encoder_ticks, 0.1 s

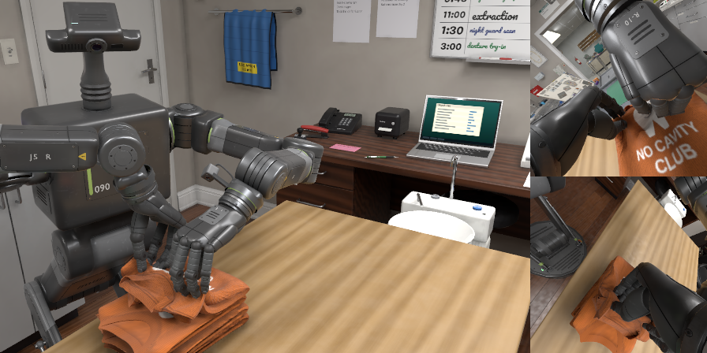R joints 124 38 -107 113 118 -65 -31, 393 -97 117, 9 -32 -94, -13 94 -33, 3, tips 12 30 124, 21 48 125, 2 47 126, -12 47 122, -28 49 109. L joints 86 22 -72 87 103 -52 -24, 499 -92 121, -1 -33 -94, -13 94 -33, 3, tips 16 -37 124, 22 -55 126, 5 -55 126, -13 -50 123, -28 -49 109. Torso joints 223. Base. Camera 1080 -443 543, -70 63 -34, 68 74 -2
3464,2475,826,3330,3387,1303,1700,3,12,30,124,21,48,125,2,47,126,-12,47,122,-28,49,109,3032,2293,1232,3042,3222,1455,1774,3,16,-37,124,22,-55,126,5,-55,126,-13,-50,123,-28,-49,109,223,0,0,2048

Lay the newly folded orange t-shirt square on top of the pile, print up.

3465,2473,807,3332,3382,1312,1696,0,19,67,107,19,29,115,5,37,120,-12,48,122,-28,49,109,3023,2293,1222,3041,3226,1476,1762,0,20,-73,105,19,-32,115,4,-44,120,-12,-48,121,-28,-49,109,224,0,0,2048
